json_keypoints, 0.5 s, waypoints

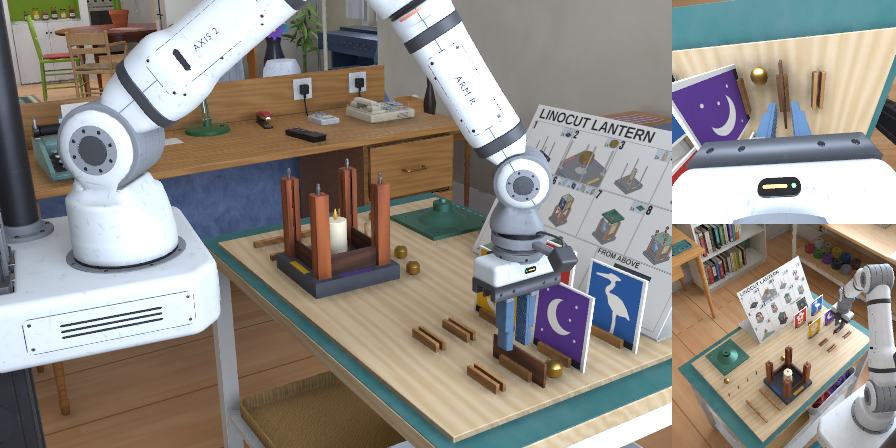R 521 -285 876, 0 0 -100, -99 -12 0, 20. Base. Camera -30 -1060 1368, 34 88 -33, 93 -37 -3
{"arm": {"points": [520.4, -284.7, 996.0, 540.5, -282.3, 876.1, 500.9, -287.2, 876.0]}, "base": [0.0, 0.0, 0.000]}

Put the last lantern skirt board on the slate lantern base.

{"arm": {"points": [520.3, -284.6, 982.0, 540.5, -282.3, 862.1, 500.9, -287.2, 862.0]}, "base": [-0.1, 0.0, 0.000]}
